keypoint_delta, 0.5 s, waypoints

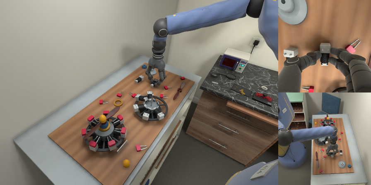R 127 626 823, 1 100 0, 83 0 -56, 21, tips 0 -21 176, 15 23 178, -15 22 178. Base. Camera 672, 3 66 75, 100 -4 0

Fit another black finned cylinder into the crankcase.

R525461427515499493485499507t500528487i500477491m500479492 B500500500
